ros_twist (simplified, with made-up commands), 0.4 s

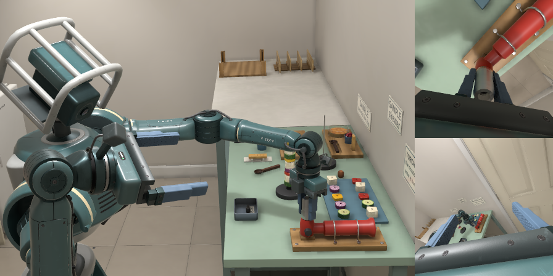R 360 -385 1406, 85 49 -17, 42 -84 -34, 110. L 627 174 980, 0 0 -100, 51 -86 0, 33. Base. Camera 455 -1131 1754, -7 92 -38, 100 5 -6

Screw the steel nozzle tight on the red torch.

right_twist: {linear: {x: 0.000, y: 0.000, z: 0.000}, angular: {x: 0.00, y: 0.00, z: 0.00}}
right_gripper: {position: 0.110}
left_twist: {linear: {x: 0.001, y: -0.001, z: 0.000}, angular: {x: 0.00, y: -0.01, z: -1.97}}
left_gripper: {position: 0.001}
cmd_vel: {linear: {x: 0.000, y: 0.000}, angular: {z: 0.000}}
